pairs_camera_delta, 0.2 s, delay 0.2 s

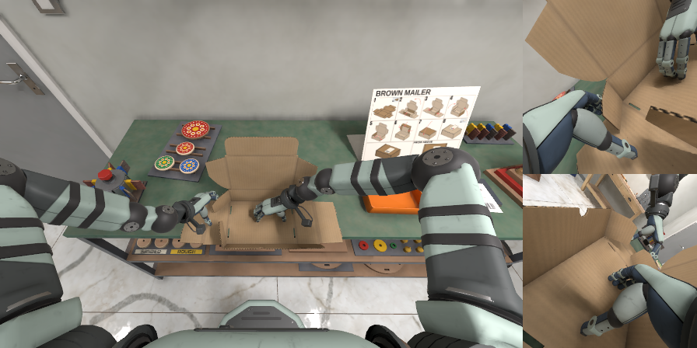R 31 158 710, -3 62 78, -100 -3 -2, 79, tips 14 -9 103, 17 83 106, 4 82 104, -10 84 102. L -163 127 699, 30 53 79, -24 85 -47, 77, tips 13 6 105, 17 -83 106, 3 -85 106, -10 -85 102. Base. Head 0 52. Camera 1470, 0 -61 -79

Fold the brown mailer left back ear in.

R: position x=+4 y=+11 z=+10 rotation rx=-0.6 ry=-0.1 rz=+0.0 grip=-15 thumb thumb_x=-1 thumb_y=+5 thumb_z=+2 index index_x=+0 index_y=-1 index_z=+0 middle middle_x=+0 middle_y=+1 middle_z=+1 ring ring_x=+0 ring_y=+0 ring_z=+0 | L: position x=-5 y=+11 z=+0 rotation rx=+9.8 ry=-2.5 rz=+20.6 grip=-1 thumb thumb_x=+0 thumb_y=+0 thumb_z=+0 index index_x=+0 index_y=+1 index_z=+0 middle middle_x=+0 middle_y=-1 middle_z=+0 ring ring_x=+0 ring_y=+0 ring_z=+0 | base forward=+0 left=+0 turn_left=+0.0 | head pan=+0.0 tilt=-0.1
